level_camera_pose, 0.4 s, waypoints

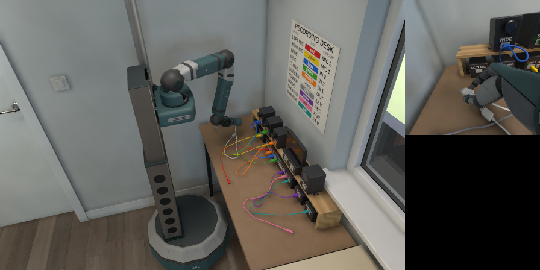R 115 1145 1617, 4 69 72, 99 6 -12, 7, tips 15 33 124, 15 63 126, 7 45 63. Base. Camera 1219, -5 60 80, 100 9 0
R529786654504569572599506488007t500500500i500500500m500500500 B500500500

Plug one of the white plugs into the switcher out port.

R526771660496572569599513493000t501509498i501491498
